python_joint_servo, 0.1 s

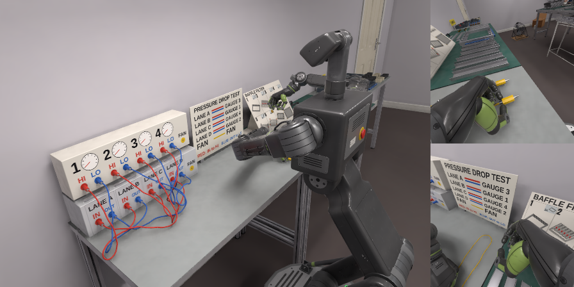R joints 69 82 -66 88 119 -58 -3, 480 -397 202, -9 50 -86, 98 18 0, 4, tips 18 33 106, 18 61 108, 6 43 74, -10 40 66, -22 39 59. L joints 63 -14 -92 58 103 -50 -20, 315 -261 -4, -45 -4 -89, -8 100 0, 4, tips 18 -33 106, 18 -61 107, 7 -44 74, -10 -40 66, -22 -39 60. Torso joints 426. Base. Camera -333 972 738, 62 -66 -42, -74 -66 -6
right.servo_j([1.210, 1.427, -1.154, 1.536, 2.080, -1.015, -0.051])
right.gripper.move(0.004)
right.move_thumb(0.018, 0.033, 0.106)
right.move_index(0.018, 0.061, 0.108)
right.move_middle(0.006, 0.043, 0.074)
right.move_ring(-0.010, 0.040, 0.066)
right.move_little(-0.022, 0.039, 0.059)
left.servo_j([1.097, -0.239, -1.611, 1.005, 1.801, -0.880, -0.342])
left.gripper.move(0.004)
left.move_thumb(0.018, -0.033, 0.106)
left.move_index(0.018, -0.061, 0.107)
left.move_middle(0.007, -0.044, 0.074)
left.move_ring(-0.010, -0.040, 0.066)
left.move_little(-0.022, -0.039, 0.060)
torso.move(0.426)
base.move(0.000, 0.000, 0.000)

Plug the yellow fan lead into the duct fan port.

right.move_middle(0.007, 0.044, 0.074)
right.move_little(-0.021, 0.039, 0.059)
left.gripper.move(0.000)
left.move_thumb(0.018, -0.038, 0.106)
left.move_index(0.019, -0.056, 0.107)
left.move_little(-0.021, -0.039, 0.060)
